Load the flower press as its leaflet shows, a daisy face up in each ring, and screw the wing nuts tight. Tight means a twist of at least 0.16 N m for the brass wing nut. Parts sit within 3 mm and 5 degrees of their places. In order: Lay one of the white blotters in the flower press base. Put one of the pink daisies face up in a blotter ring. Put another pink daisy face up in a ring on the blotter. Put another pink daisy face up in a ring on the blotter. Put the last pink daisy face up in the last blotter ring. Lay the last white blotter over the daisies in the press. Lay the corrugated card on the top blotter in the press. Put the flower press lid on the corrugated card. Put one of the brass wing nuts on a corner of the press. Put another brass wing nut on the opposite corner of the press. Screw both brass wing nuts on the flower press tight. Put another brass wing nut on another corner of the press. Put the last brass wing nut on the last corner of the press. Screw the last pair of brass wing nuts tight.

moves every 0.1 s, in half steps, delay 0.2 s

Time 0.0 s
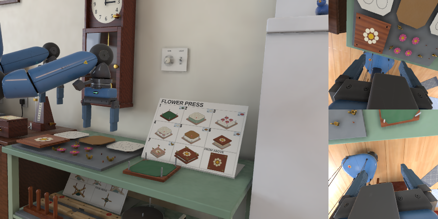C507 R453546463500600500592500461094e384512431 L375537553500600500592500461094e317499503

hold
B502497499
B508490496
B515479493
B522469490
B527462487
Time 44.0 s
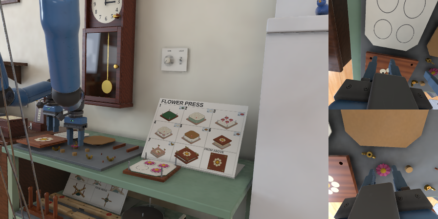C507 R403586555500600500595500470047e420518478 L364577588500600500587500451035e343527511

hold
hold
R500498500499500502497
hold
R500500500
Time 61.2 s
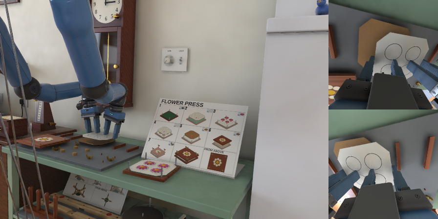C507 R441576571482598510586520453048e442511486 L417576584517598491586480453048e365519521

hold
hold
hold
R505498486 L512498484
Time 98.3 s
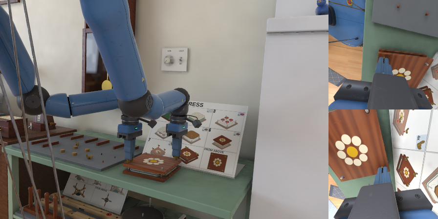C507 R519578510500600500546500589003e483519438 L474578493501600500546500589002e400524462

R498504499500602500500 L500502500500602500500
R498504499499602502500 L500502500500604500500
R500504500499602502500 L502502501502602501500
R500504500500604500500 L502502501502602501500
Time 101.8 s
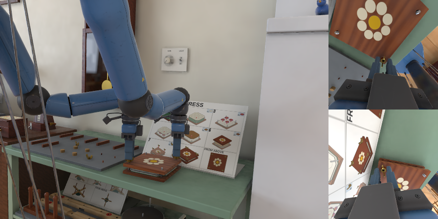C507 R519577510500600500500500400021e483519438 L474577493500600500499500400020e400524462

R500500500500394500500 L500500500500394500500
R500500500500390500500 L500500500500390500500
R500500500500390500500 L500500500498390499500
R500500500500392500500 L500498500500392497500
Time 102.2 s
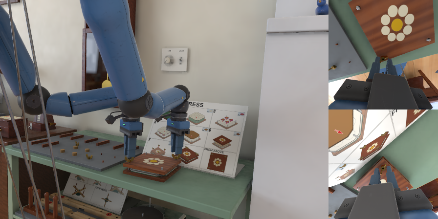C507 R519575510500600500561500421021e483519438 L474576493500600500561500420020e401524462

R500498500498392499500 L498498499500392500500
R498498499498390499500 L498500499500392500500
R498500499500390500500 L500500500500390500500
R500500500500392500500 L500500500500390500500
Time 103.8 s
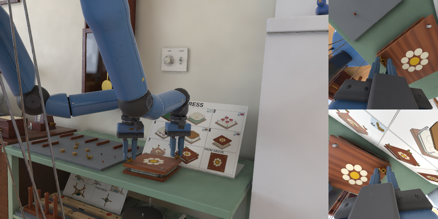C507 R519579510500600500599500517021e483519438 L474579493500600500599500516019e400524462

R500500500500610500500 L500500500501610498500
R500500500500608500500 L502500501500608500500
R500500500500608500500 L502500501502608501500
R500500500502610501500 L503498500502610501500
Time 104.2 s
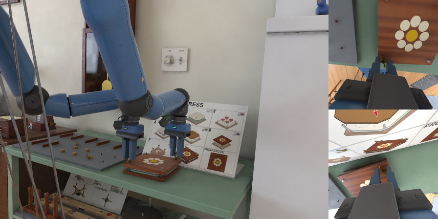C507 R519579510500600500579500438020e483519438 L474579492501600500578499438020e400525462

R500500500502610501500 L501498498500610500500
R500500500500610500500 L501498498500610500500
R500500500500608500500 L500500500500610500500
R500496500500594500500 L501498498500594500500
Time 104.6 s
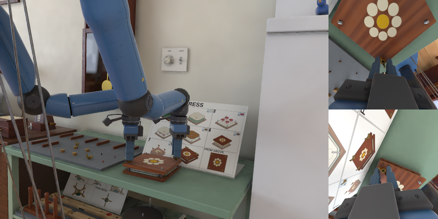C507 R519579510500600500507500400020e483519438 L474579493500600500507500400020e400524462

R500486500500540500500 L500486500500540500500
R500478500500482500500 L500478500500482500500
R498484499500434500500 L498484499500434500500
R498494499500406500500 L498494499500406500500
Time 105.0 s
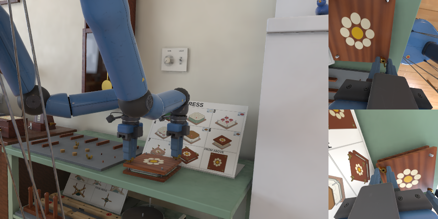C507 R519578510500600500449500414020e483519438 L474578493500600500448500414020e400524462

R500498500500398500500 L498500499500396500500
R500500500500396500500 L500502500500396500500
R500500500500396500500 L500500500500396500500
R500500500500396500500 L500498500498396499500
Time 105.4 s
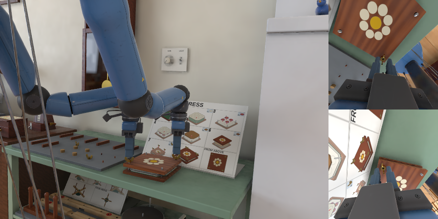C507 R519576510500600500519500402020e483519438 L474576493500600500519500402020e400524462

R500498500500396500500 L500500500498396499500
R500498500500396500500 L500500500500396500500
R500500500500396500500 L500500500500396500500
R500500500500396500500 L500500500500396500500
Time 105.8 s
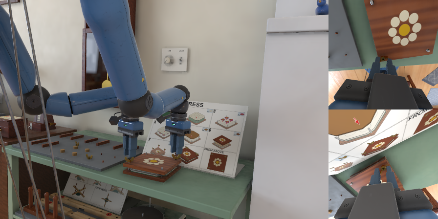C507 R519576510500600500578500437020e483519438 L474576493501600500577500437020e400524462

R500500500500396500500 L498500499500396500500
R500500500500396500500 L500498500500396500500
R500498500500396500500 L500498500500396500500
R500498500500396500500 L500500500500396500500
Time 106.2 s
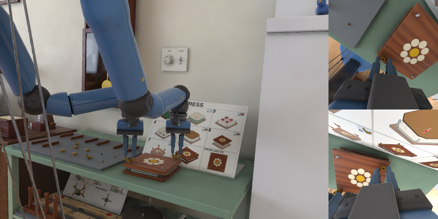C507 R519576510500600500599500512020e483519438 L474576493500600500599500511020e400524462

R500500500500396500500 L498500499501396498500
R498502499500406500500 L500502500501406498500
R498512499500444500500 L500512500498444499500
R500520500500482500500 L500520500
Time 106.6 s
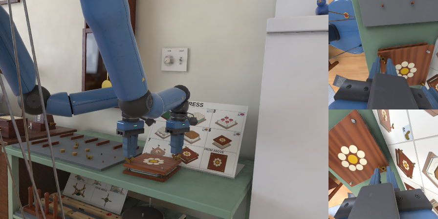C507 R519576510500600500561500579020e483519438 L474576493500600501561499579020e400524462

R500514500 L500514500500498500500
R500504500
hold
hold
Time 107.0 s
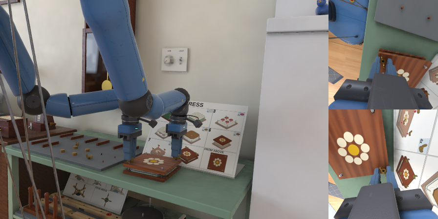C507 R519579510500600500539500592020e483519438 L474579493500600500540500592020e400524462

hold
R500500500500508500500 L500500500500508500500
R500498500500546500500 L500500500500546500500
R500498500500586500500 L500500500500588500500
R500498500500604500500 L500498500500606500500
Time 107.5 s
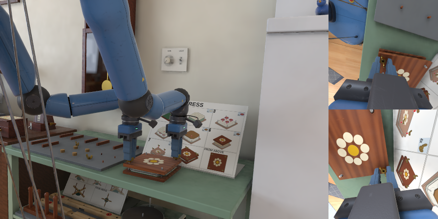C507 R519579510500600500542500591020e483519438 L474579493500600500542500591020e400524462

R501498498500610500500 L500498500500608500500
R501500498500610500500 L500500500500608500500
R498500499500610500500 L500500500500610500500
R498500499500610500500 L500500500501610498500
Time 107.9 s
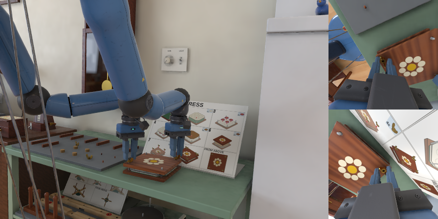C507 R519579510500600500592500539020e483519438 L474579493500600500592500539020e400524462

R498500499500608500500 L500500500501608498500
R498500499500608500500 L500500500502608501500
R498500499499610502500 L500500500502610501500
R500500500499610502500 L500500500500610500500
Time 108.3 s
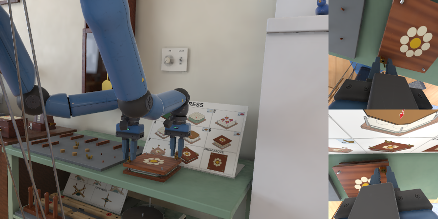C507 R519579510500600500591500458020e483519438 L474579493501600500591499458020e400524462

R500500500500608500500 L501500498500610500500
R499500502500608500500 L501500498500610500500
R499500502500610500500 L501500498500608500500
R500498500500610500500 L500500500500608500500
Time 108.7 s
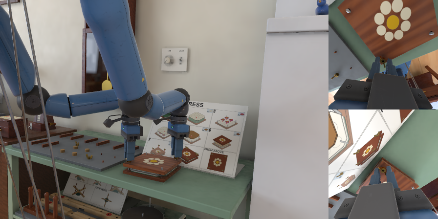C507 R519579509500600500530500405020e483519438 L474579493500600500529500404020e400524462

R500496500501598498500 L500498500500600500500
R500488500501546498500 L501486498500546500500
R500478500502486501500 L501478498500486500500
R500482500502438501500 L498484499500438500500
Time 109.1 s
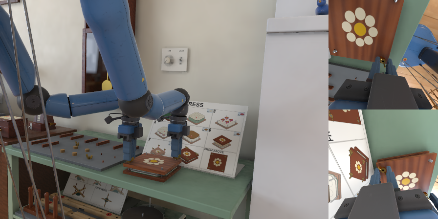C507 R519579510500600499452500412020e483519438 L474579493500600500451500413020e400524462

R500494500500408500500 L500494500500408500500
R500500500498398499500 L500500500500398500500
R500500500500396500500 L500500500500396500500
R500500500500396500500 L497500500500396500500
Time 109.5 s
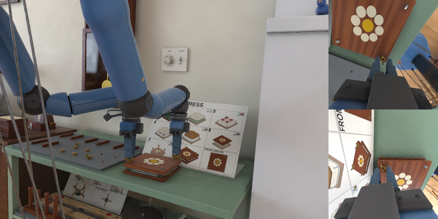C507 R519576510500600500488500401020e483519438 L474576492501600500487500401020e400524462

R501498498500396500500 L498500499500396500500
R498498499500396500500 L500500500500396500500
R500500500500396500500 L500498500498396499500
R500500500500396500500 L500498500498396499500
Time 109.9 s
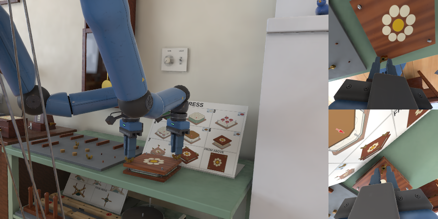C507 R519576510500600500562500422020e483519438 L474576493500600500562500421020e400524462

R500498500500396500500 L500500500500396500500
R500500500500396500500 L500500500500396500500
R500500500500396500500 L500500500500396500500
R500498500500396500500 L500500500500396500500
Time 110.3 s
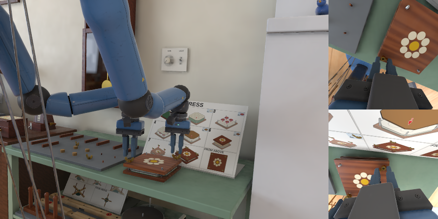C507 R519576510500600500599500490020e483519438 L474576493500600500599500489020e400524462

R498498499500396500500 L500498500500396500500
R498500499500396500500 L498498499500396500500
R500502500500404500500 L498502499501402498500
R500512500501440498500 L500512500501440498500
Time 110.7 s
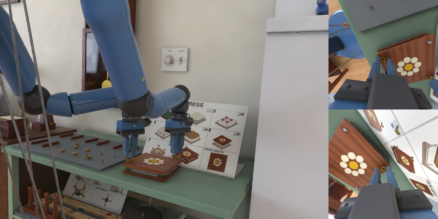C507 R519576510500600500577500564020e483519438 L474576493500600500577500564020e401524462

R500520500501486498500 L500520500500488500500
R500516500500542500500 L500514500500544500500
R500504500500588500500 L500506500500588500500
R500500500500606500500 L500500500500606500500
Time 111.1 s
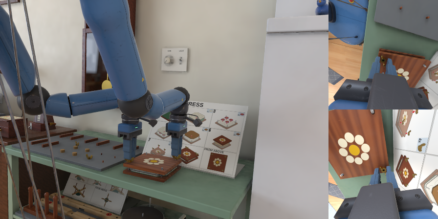C507 R519578510500600500541500591020e483519438 L474578493500600501542499591020e400524462

R500500500500610500500 L500500500500608500500
R500500497500610500500 L500500500500608500500
R500500497500610500500 L500500500500610500500
R498500499500610500500 L500500500500610500500
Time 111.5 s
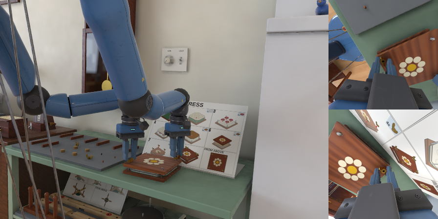C507 R519579510500600500596500529020e483519438 L474579493501600500596499529020e400524462

R498500499500608500500 L500500500500608500500
R498500499500608500500 L500500500502608501500
R498500499500610500500 L500500500502610501500
R500500500502610501500 L501500498500610500500
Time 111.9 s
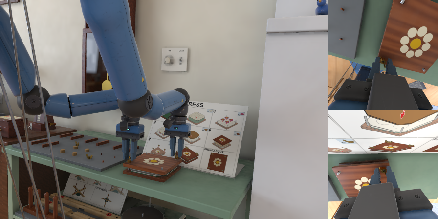C507 R519579510501600500591500458020e483519438 L474579493501600500591499458020e400524462

R499498502502608501500 L501498498500610500500
R499498502500608500500 L500500500500610500500
R499500502500610500500 L500500500500608500500
R500500500502610501500 L500500500500608500500
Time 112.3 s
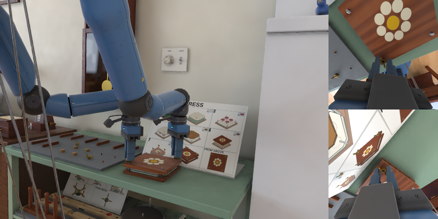C507 R519579509500600500520500402020e483519438 L474579493500600500519500402020e400524462

R500498500502602501500 L500500500500602500500
R499498502500562500500 L500498500500564500500
R500500500500522500500
R500500500
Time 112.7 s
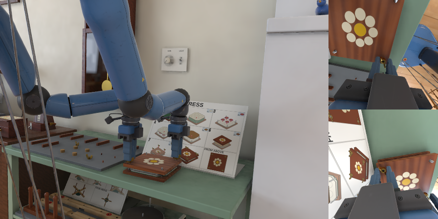C507 R519579509500600500446500416020e483519438 L474579493500600500446500416020e400524462

hold
R500498500500496500500 L500498500500498500500
R500486500500482500500 L498488499500484500500
R500476500500464500500 L498478499500464500500
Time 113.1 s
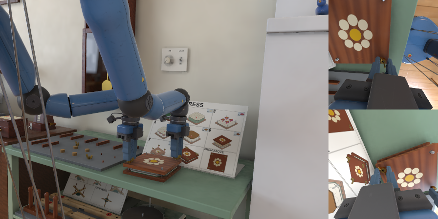C507 R519579510500600500443500418020e483519438 L474579493500600500443500418020e400524462

R500482500500436500500 L498484499500434500500
R500494500500410500500 L500494500500410500500
R500500500500398500500 L500498500500398500500
R500500500500396500500 L500500500500396500500
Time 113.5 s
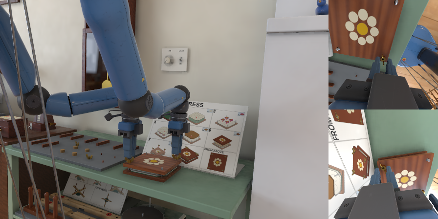C507 R519576510500600500469500405020e483519438 L474576493501600500469500405020e400524462

R498500499500396500500 L500500500500396500500
R498500499500396500500 L500500500500396500500
R500500500500396500500 L500498500498396499500
R500498500500396500500 L498500499498396499500
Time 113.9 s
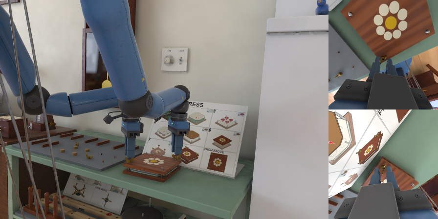C507 R519576510500600500545500411020e483519438 L474576493500600500545500411020e400524462

R500498500500396500500 L498500499500396500500
R500500500500396500500 L500500500500396500500
R500500500500396500500 L500500500500396500500
R500500500500396500500 L500500500500396500500
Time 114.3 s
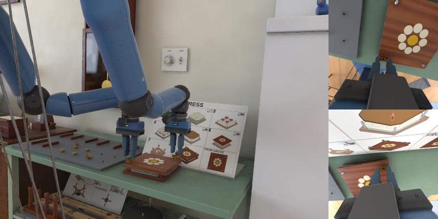C507 R519576510500600500595500470020e483519438 L474576493500600500595500470020e400524462

R500500500500394500500 L500498500500396500500
R500498500500396500500 L500498500498396499500
R498498499501396498500 L500500500498396499500
R498502499501404498500 L500502500500404500500
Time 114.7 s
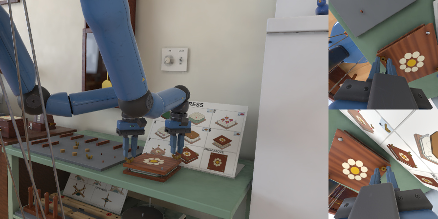C507 R519576510500600500588500548020e483519438 L474576493500600500588500547020e401524462

R501512498500440500500 L500510500500440500500
R500520500500486500500 L500520500500486500500
R500516500500544500500 L500516500500542500500
R500504500500588500500 L498506499500588500500
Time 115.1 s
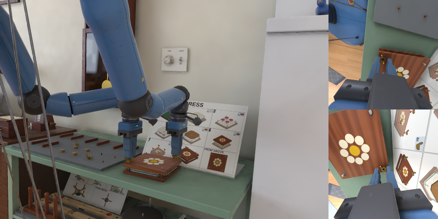C507 R519577509500600500541500591020e483519438 L474577493500600500541500591020e400524462

R500498500500606500500 L498500499501606498500
R500498500500610500500 L498500499501610498500
R500500500500610500500 L500500500502610501500
R498500499500608500500 L500500500502610501500
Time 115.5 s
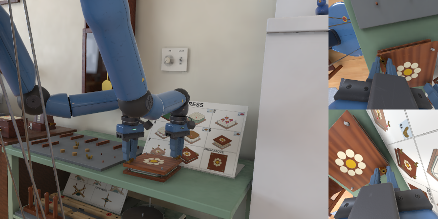C507 R519579510500600500582500557020e483519438 L474579493501600500582499557020e400524462

R498500499500608500500 L500498500500610500500
R498500499500610500500 L500498500500608500500
R498500499500610500500 L500498500500608500500
R498500499500608500500 L501500498500610500500
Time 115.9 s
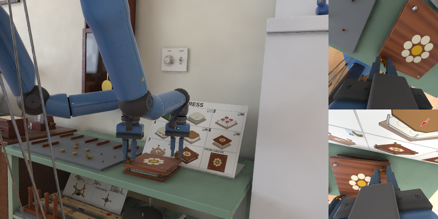C507 R519579510500600500598500478020e483519438 L474579493501600500597499477020e400524462

R498500499500608500500 L501500498502610501500
R498498499502610501500 L500500500502608501500
R500498500502610501500 L500498500500610500500
R500500500500610500500 L501498498500610500500
